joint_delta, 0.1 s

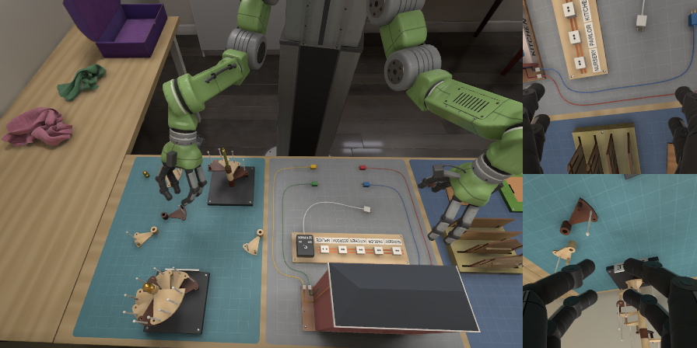R joints 10 -30 58 82 29 -92 -66, 535 -275 142, 53 -7 -85, 12 99 -1, 28, tips 18 -22 147, 18 22 146, -18 22 146, -18 -22 146. L joints 30 -23 67 67 140 138 101, 438 348 139, 13 -16 -98, -99 -1 -13, 126, tips 18 74 147, 18 -74 147, -18 -74 147, -18 74 147. Torso joints 759. Base. Camera 794 17 734, -52 -15 -84, -23 97 -3

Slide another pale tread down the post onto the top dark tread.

R566575459433526544406499t500500500i500500500m500499500r500500500 L500501500499500500500500 B500500500
